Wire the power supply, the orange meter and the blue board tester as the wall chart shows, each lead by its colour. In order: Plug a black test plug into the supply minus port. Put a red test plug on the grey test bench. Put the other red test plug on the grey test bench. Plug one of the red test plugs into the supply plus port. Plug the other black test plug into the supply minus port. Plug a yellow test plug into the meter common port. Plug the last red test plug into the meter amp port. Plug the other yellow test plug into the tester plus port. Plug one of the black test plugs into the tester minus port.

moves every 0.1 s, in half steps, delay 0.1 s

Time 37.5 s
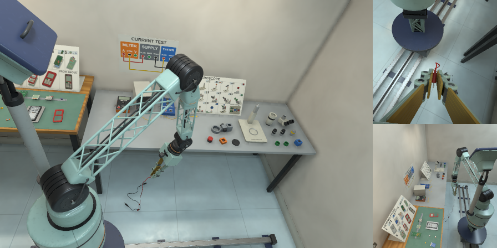C544 R503819454460591485458496590011e519629451

R503384503506492491500
R504386501506492489500
R504384501508492490500
R506384501508492490500
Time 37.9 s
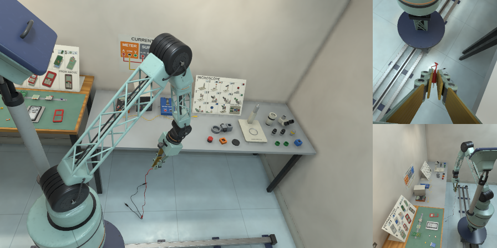C544 R504795454469595489452495588011e503606440

R504386501509492488500
R504390501509492488500
R504400501509494488500
R504412501506494489500
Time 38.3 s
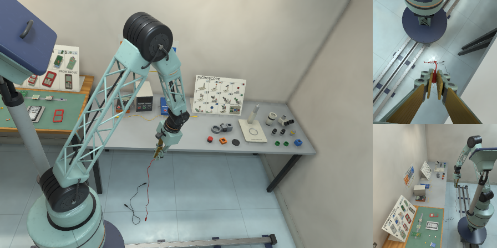C544 R505771454480598495447493584011e483586424

R504432501506496491500
R504452501503496495500
R504474501503498497500
R502488502
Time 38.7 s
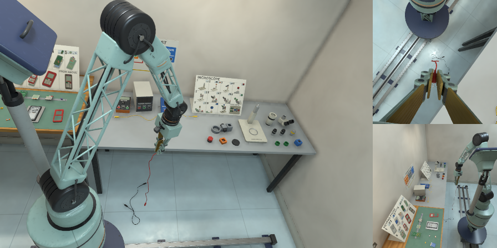C544 R505759454486599499444493582011e470576413

hold
hold
hold
hold
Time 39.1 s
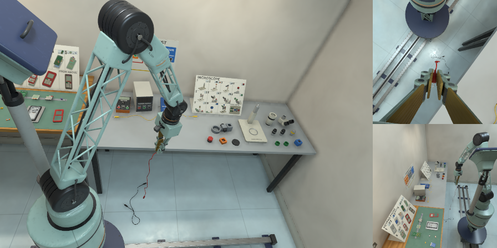C544 R505758454486599499444493582011e468575412

hold
hold
hold
hold
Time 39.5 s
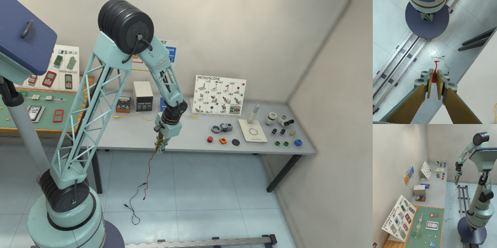C544 R505758454486599499444493582011e469575412

hold
hold
hold
hold
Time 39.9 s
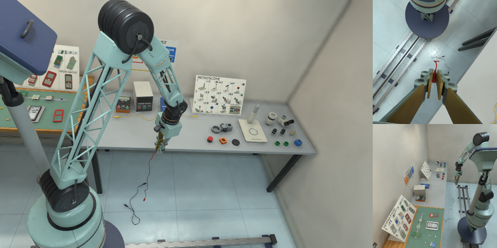C544 R505758454486599499444493582011e468575412

hold
hold
hold
hold
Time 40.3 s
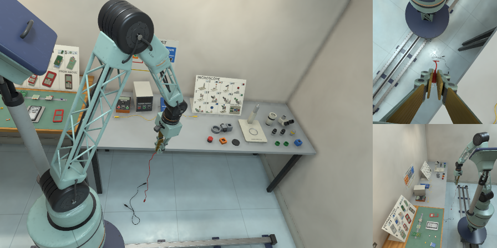C544 R505758454486599499444493582011e468575412

hold
hold
hold
hold
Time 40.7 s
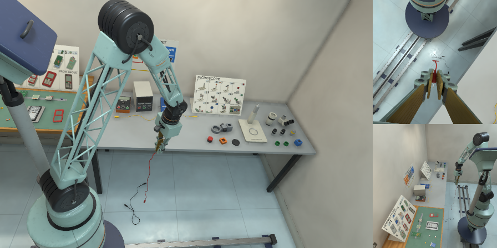C544 R505758454486599499444493582011e468575412

hold
hold
hold
hold
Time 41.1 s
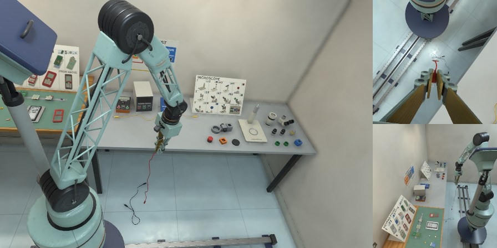C544 R505758454486599499444493582011e468575412

hold
hold
hold
hold
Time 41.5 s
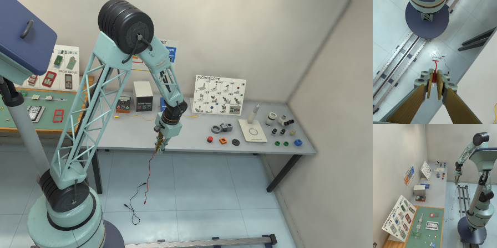C544 R505758454486599499444493582011e468575412

hold
hold
hold
hold
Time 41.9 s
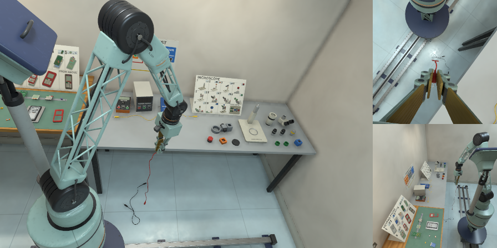C544 R505758454486599499444493582011e468575412

hold
hold
hold
hold
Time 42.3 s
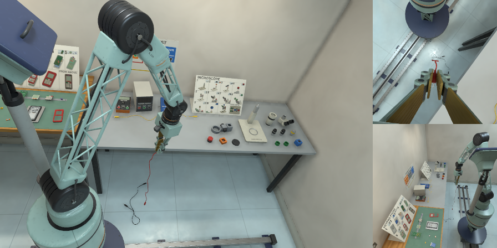C544 R505758454486599499444493582011e468575412

hold
hold
hold
hold
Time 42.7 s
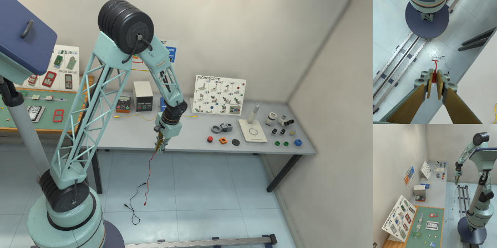C544 R505758454486599499444493582011e468575412

hold
hold
hold
hold
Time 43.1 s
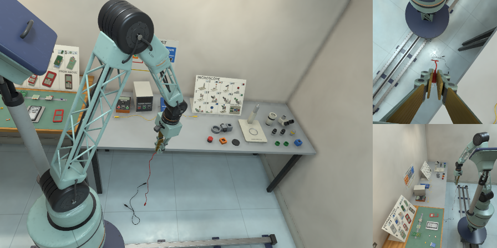C544 R505758454486599499444493582011e468575412

hold
hold
hold
hold
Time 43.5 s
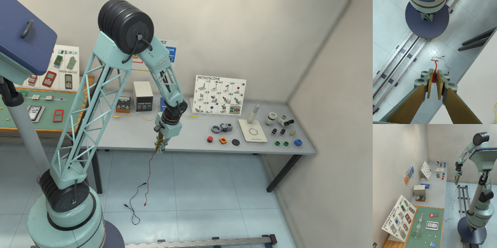C544 R505758454486599499444493582011e468575412

hold
hold
hold
hold
R502492500
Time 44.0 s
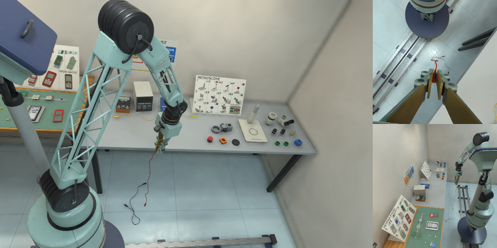C544 R505758454486599499444493582011e468575412

R506482501
R510466502500498502500
R515452505
R521434507498498502500
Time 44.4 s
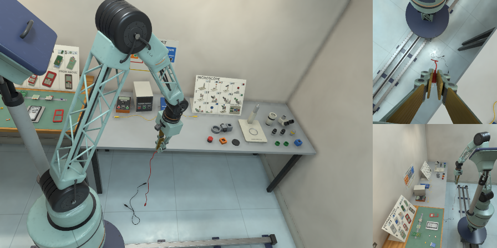C544 R506754455486599500443493582011e467574410

R527418510498496502500
R528406510
R532398511497496503500
R533396509498496502500
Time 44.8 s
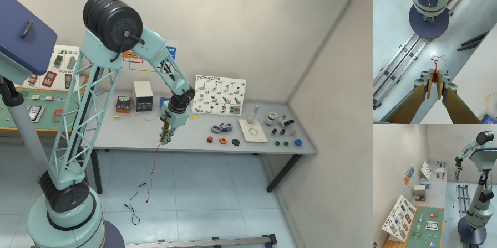C544 R511741456486599499442493581011e460570403

R534394512498496502500
R532394511496496501500
R534394514496496501500
R532396511496496501500
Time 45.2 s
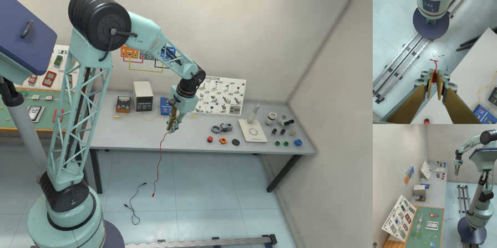C544 R518715459486599497440493579011e454567397

R532396511496496501500
R532394511
R534396514496498501500
R534396514
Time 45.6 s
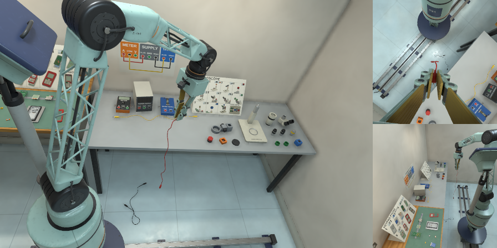C544 R525693461486599495438495578011e452566395

R532396511496498499500
R532396511
R532396511498500498500
R534396512498500498500
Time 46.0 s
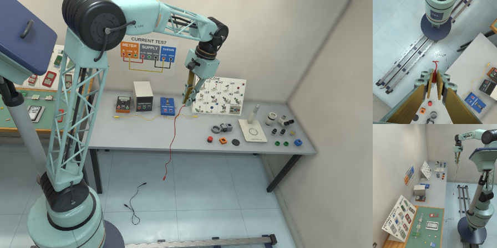C544 R531671463487599494437497577011e452567395

R532394511498500498500
R532396511499500496500
R532400511499500496500
R530408511501500496500
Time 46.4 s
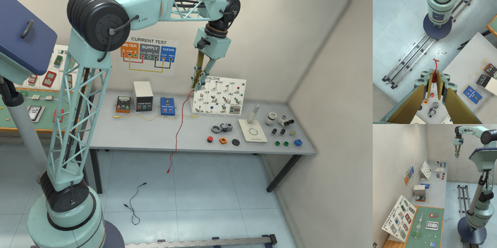C544 R538648466490599494437498578011e455567396

R528418510501500496500
R521430507501502496500
R517444506
R513462505500500498500
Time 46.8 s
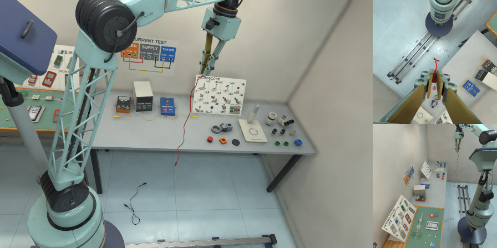C544 R543632468493600495437500578011e459569399

R511476505
R504486501
R502494500
hold
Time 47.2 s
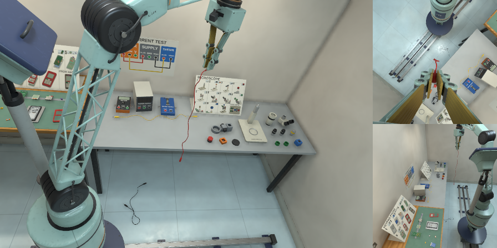C544 R546624468494600495437500578011e461570401

hold
hold
hold
hold
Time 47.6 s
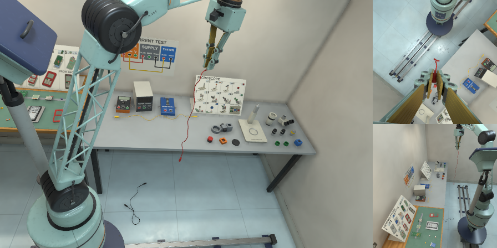C544 R546624468494600495437500578011e461570401

hold
hold
R500500500500500498500
hold
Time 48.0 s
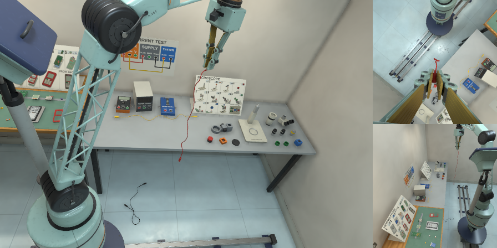C544 R546624468494600495437500578011e461570401

hold
hold
B500500501
B500500506
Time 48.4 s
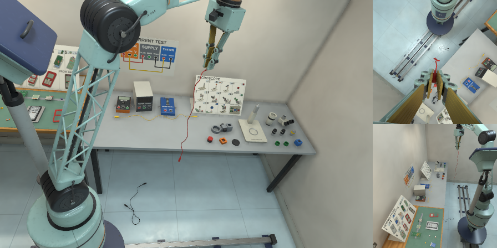C544 R546624468495600495437500578011e460570401

B500500516
B500500528
B500500539
B500500549
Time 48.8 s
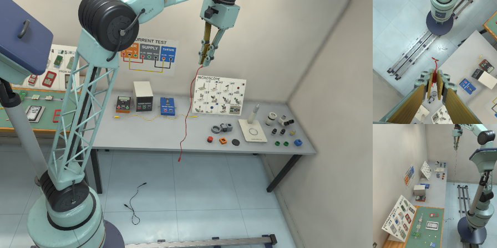C544 R539624476495600495433500574011e459570403

B500500558
B500500566
R500500500502500501500 B500500573
B500500577
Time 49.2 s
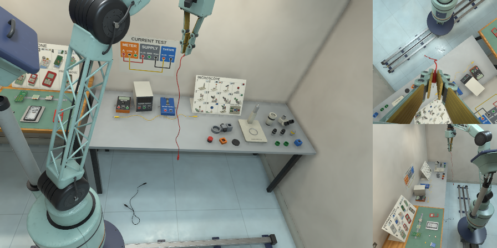C544 R518624496497600494421501561011e452570410

B500500581
B500500582
B500500583
B500500581
